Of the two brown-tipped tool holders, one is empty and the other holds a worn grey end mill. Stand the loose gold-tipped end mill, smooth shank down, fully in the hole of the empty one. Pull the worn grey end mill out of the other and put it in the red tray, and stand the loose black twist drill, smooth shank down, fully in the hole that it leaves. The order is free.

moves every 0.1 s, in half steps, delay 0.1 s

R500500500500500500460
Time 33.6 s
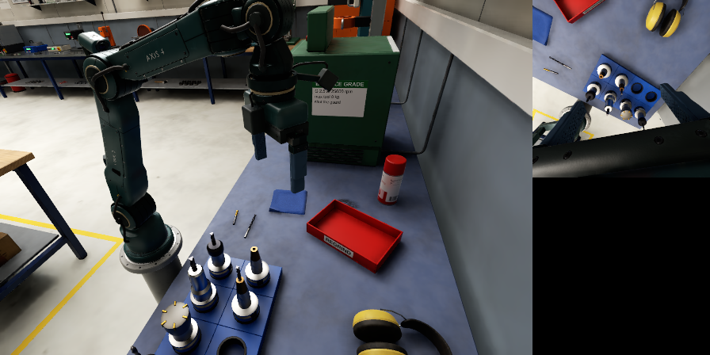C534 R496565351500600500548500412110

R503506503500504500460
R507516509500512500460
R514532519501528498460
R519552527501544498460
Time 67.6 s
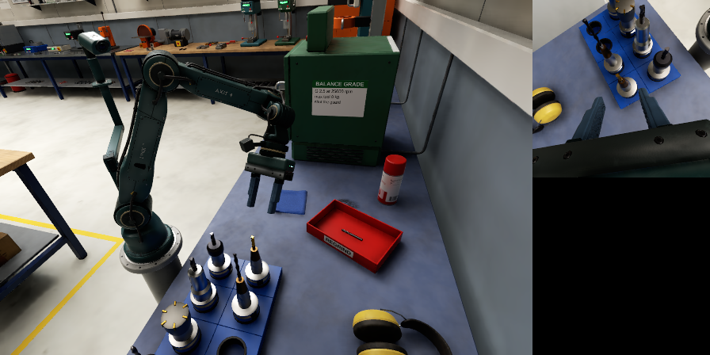C534 R485607379474584452418508557050

R502492505503502497500
hold
hold
hold
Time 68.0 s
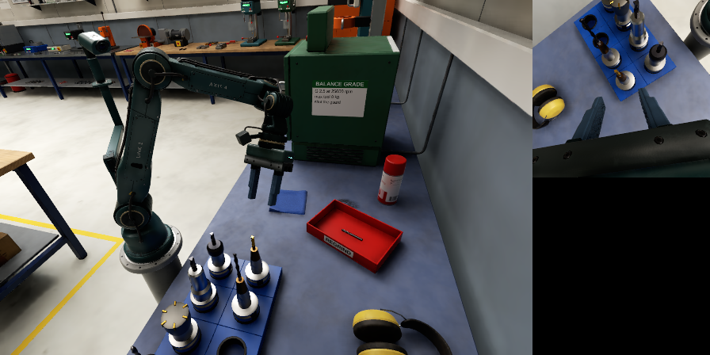C534 R485605381476586455419508558050

hold
hold
hold
hold
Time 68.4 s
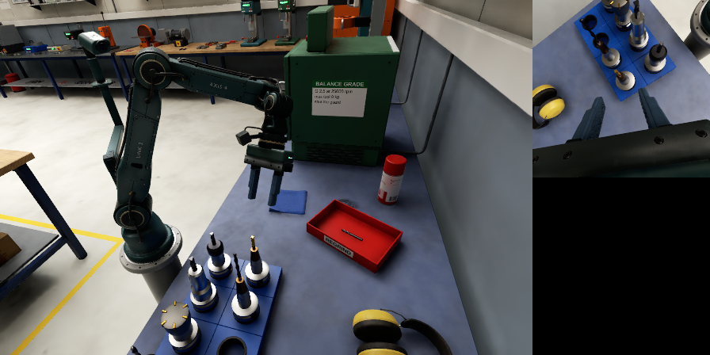C534 R485605380476586455419508558050

hold
hold
hold
hold
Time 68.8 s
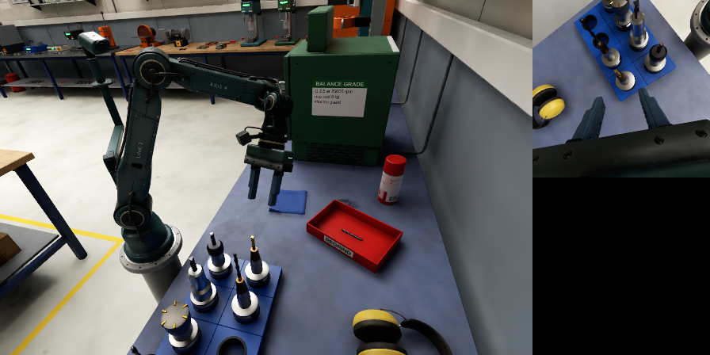C534 R485605380476586455419508558050

done
